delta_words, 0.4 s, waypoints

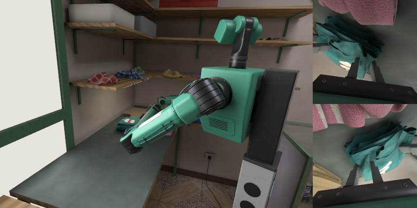R -75 518 1305, -66 74 -12, -21 -34 -92, 28. L -100 520 1177, -55 74 39, -20 34 -92, 28. Base. Camera 1387, 1 28 96, 100 -5 0

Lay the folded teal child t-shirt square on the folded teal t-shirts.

R right 61 up 84 away 16 tipnear 1 tipright 2 open 17 L right 46 up 83 near 41 tipnear 1 tipright 3 open 17 B500500500
